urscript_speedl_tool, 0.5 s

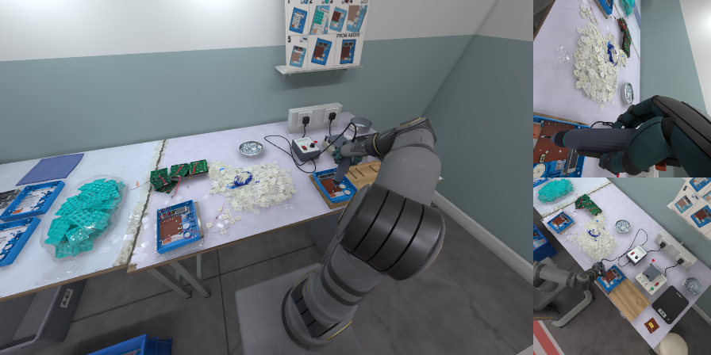R 264 388 463, 17 89 43, -92 -1 39, 31, tips 13 14 105, 20 58 106, 5 58 105. Base. Head -17 45. Camera 573, 0 71 71, 100 0 0

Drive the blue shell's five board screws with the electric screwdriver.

speedl(in_tool([0.003, 0.000, 0.008, 0.00, 0.00, 0.00]), a=5)
rq_move(205)
set_thumb([0.000, 0.000, 0.000])
set_index([0.000, 0.000, 0.000])
set_middle([0.000, 0.000, 0.000])
set_base([0.000, 0.000, 0.000])
set_head([0.00, 0.00])
